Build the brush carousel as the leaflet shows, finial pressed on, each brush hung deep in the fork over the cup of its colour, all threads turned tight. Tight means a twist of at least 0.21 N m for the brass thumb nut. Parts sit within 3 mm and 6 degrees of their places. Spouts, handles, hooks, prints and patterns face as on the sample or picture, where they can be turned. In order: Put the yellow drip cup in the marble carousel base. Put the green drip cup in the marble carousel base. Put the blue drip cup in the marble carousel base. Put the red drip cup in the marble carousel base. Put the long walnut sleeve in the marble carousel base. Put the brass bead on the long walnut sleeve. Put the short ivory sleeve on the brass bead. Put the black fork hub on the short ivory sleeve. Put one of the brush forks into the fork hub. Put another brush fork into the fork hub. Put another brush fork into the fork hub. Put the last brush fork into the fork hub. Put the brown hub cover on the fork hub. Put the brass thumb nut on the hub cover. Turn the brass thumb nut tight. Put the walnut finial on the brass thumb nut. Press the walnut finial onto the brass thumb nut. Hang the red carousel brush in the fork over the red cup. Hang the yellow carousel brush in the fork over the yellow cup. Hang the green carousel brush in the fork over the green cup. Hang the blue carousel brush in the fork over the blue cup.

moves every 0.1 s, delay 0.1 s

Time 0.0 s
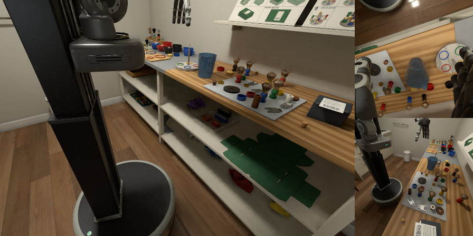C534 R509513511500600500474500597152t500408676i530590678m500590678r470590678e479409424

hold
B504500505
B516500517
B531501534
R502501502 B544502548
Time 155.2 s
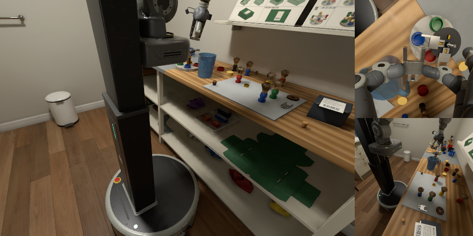C534 R529538556483598513510488599027t500473658i530595676m500524660r470596676e537427459

R472491550502505503500e494516532
R474495546502504503500
R480509535502503503500
R488524522502502502500
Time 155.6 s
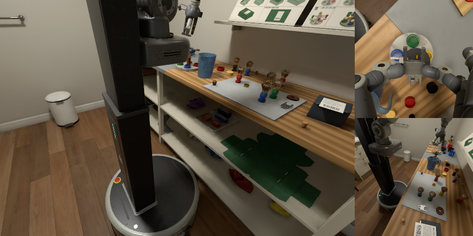C534 R517537576479596516517488598027t500473658i530595676m500524660r470596676e534435473

R495537510
R499542502501501500500
R501535499
R501522499
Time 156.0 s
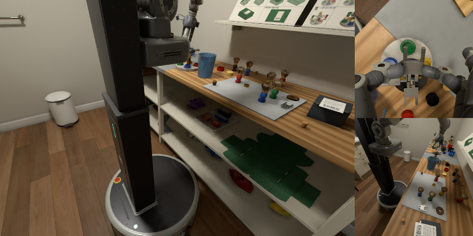C534 R516553579478596517519487597027t500473658i530595676m500524660r470596676e536443479

R500509499
hold
R501499499
hold
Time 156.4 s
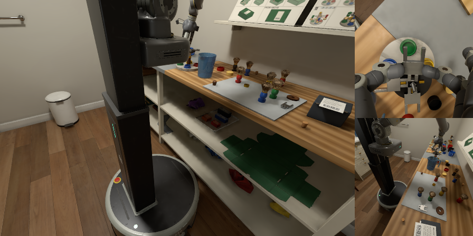C534 R516556579478596517519487597027t500473658i530595676m500524660r470596676e537443480

hold
hold
R500502500502500500500
R501505499503500500500
R501505499
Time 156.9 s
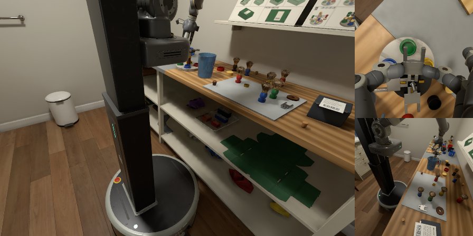C534 R516557579478596519519485597027t500473658i530595676m500524660r470596676e537443479

R501503500
R500502501
R500501501
R499501501
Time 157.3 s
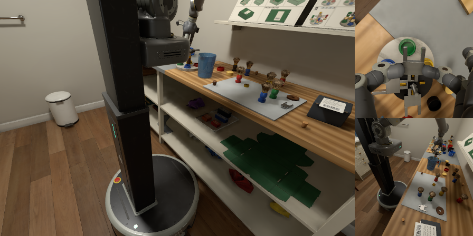C534 R516558579478596520519484597027t500473658i530595676m500524660r470596676e538444479

R499500501
R499500501499500501500
R498501501498500500500
R498502501495499497500
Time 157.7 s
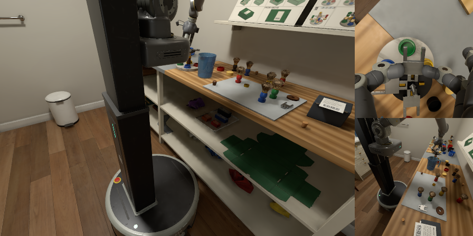C534 R516558579478596519519485597027t500473658i530595676m500524660r470596676e537445480

R497504501491498494500
R497506501490499491500
R498507500491499489500
R499503500495499492500
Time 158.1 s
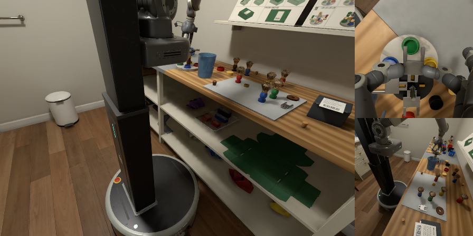C534 R515560580488599507516495599027t500473658i530595676m500524660r470596676e528446488

hold
R501500499
hold
hold
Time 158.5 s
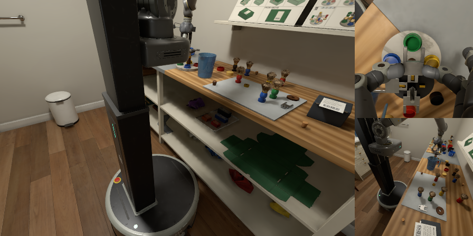C534 R515561579492600504515497599027t500473658i530595676m500524660r470596676e526446489

Rt500503499m500495498
R500499500t500501500m500499500
Rt500499500m500501500
Rt500497500m500503500
Rt500495500m500505500
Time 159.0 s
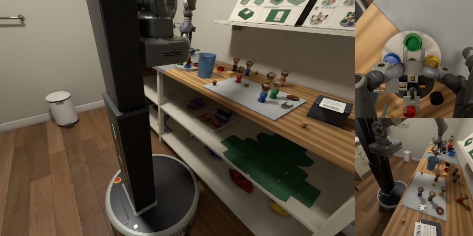C534 R515561579492600504515497599028t500472658i530595676m500524660r470596676e526446489

R500499499t500496500i500513493m500505500r500513493
R500493499i500518490r500520489
R501485499t500498500i500523486m500503500r500520488
R504475495500501500500t500496500i500516489m500504500r500515489
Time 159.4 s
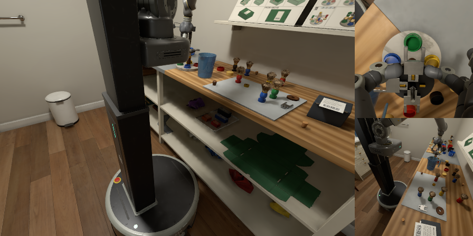C534 R515559579492600504515497599037t500468658i530609669m500529660r470611668e526444488

R509468488500502500500i500511491r500510492
R517474476500503501500i500506495r500507494e509478474
R525486464500504501500i500503497e514478468
R532497456500505501500i500505496r500501499e515478464
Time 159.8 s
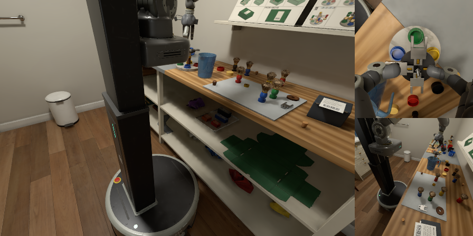C534 R521548572492600505519497598044t500465658i530621660m500533660r470624658e529434477

R534502452501506501500r500502498e514480463
R535505450501507501500i500503497r500503497e512482462
R535505450500506501500i500501499e510485464
R535505451500506501500e509487465
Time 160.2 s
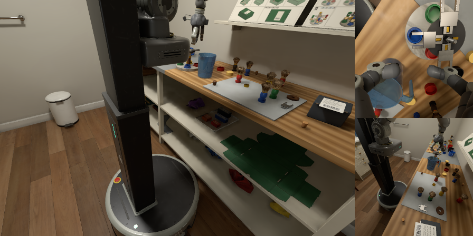C534 R536549551492599508528495596044t500465658i530625657m500533660r470622659e534426461

R535505451500506500500e508488465
R535504451501506501500e507489466
R535504451501506501500e506491467
R535505450500506501500e506494468
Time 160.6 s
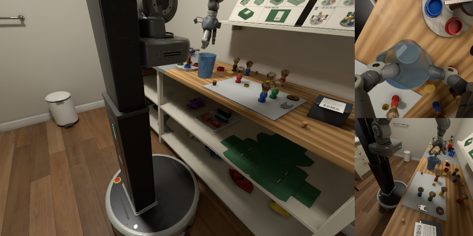C534 R552551529492599510537493593044t500465658i530625657m500533660r470622659e538421445

R535505451500506501500
R535505451500506501500
R535505451501507501500
R535505450501507501500
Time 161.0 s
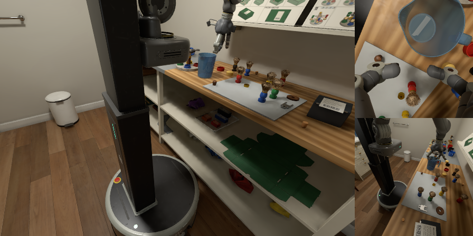C534 R568553508491599512545493589044t500465658i530625657m500533660r470622659e540420431

R535505450500506501500
R535505451500506501500
R535505452501506501500e508505471
R535505451501506501500e509507470
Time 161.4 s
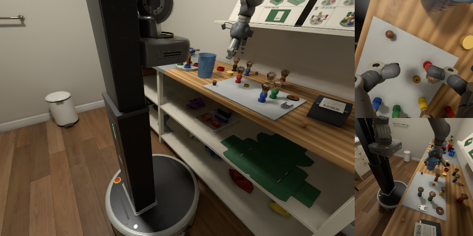C534 R584555486491598515554493584044t500465658i530625657m500533660r470622659e543421419

R536505450500506501500e508508472
R535505451500506501500
R535505451501506501500
R535505451501506500500
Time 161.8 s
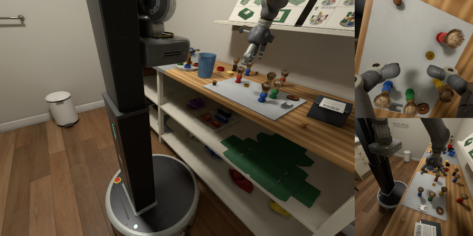C534 R600557465490598517561493579044t500465658i530625657m500533660r470622659e547425407

R535505450501506501500
R535505451500506501500
R535505452500507501500
R535507452501507501500
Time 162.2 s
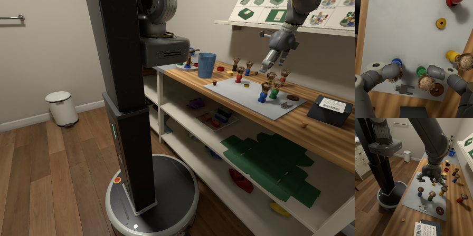C534 R616559443490598519569493572044t500465658i530625657m500533660r470622659e552432397

R534511452501506501500e514525477
R530522458500505501500e517530479
R524534466500504500500e519533485
R515542479500502500500
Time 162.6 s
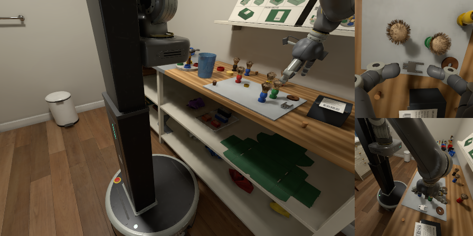C534 R630567424490597521575493566044t500465658i530625657m500533660r470622659e560445388

R507543490500501499500
R503533497500501499500
R500520500
R499509502
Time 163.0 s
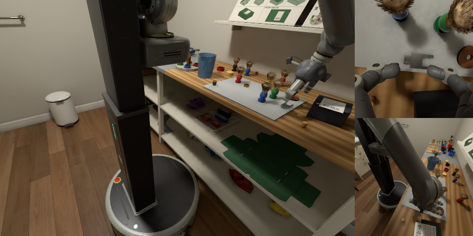C534 R634582419490597522576493565044t500465658i530625657m500533660r470622659e564454387

hold
hold
R500499500
hold
